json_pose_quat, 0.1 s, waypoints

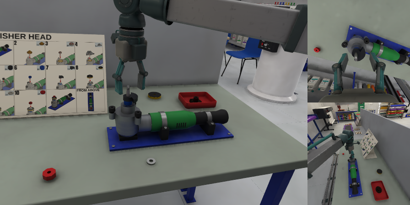R 755 -566 172, 0 0 -100, -92 -38 0, 61. Base. Camera 846 -4 403, -25 -86 -44, -97 25 7
{"arm": {"position": [0.755, -0.566, 0.172], "rotation": [0.001, 0.831, -0.556, 0.002], "gripper": 0.061}, "base": [0.000, 0.000, 0.000]}

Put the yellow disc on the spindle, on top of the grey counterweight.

{"arm": {"position": [0.745, -0.585, 0.213], "rotation": [0.002, 0.835, -0.550, 0.000], "gripper": 0.072}, "base": [-0.001, 0.000, 0.000]}
